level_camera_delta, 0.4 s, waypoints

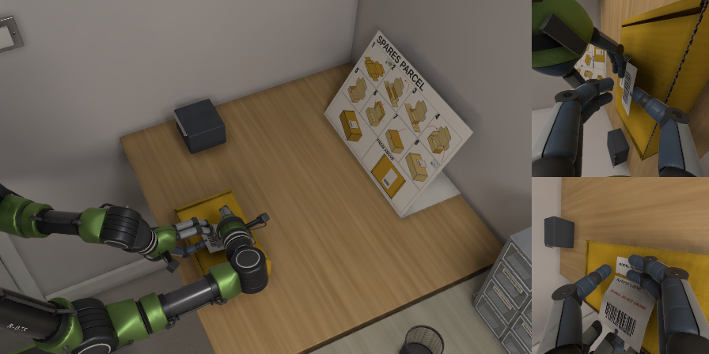R -70 1262 863, 1 73 68, 54 57 -62, 21, tips 0 -21 145, 12 20 146, -12 15 145. L -141 1244 818, 84 38 39, -35 92 -16, 23, tips 0 22 145, 12 -17 147, -12 -18 147. Base. Camera 2121, 0 78 63, 100 0 0

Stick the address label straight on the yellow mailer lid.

R499506500500500500512t500500500i500500500m500523504 L501499501500500500503t500502501i500499500m500499500 B500500500
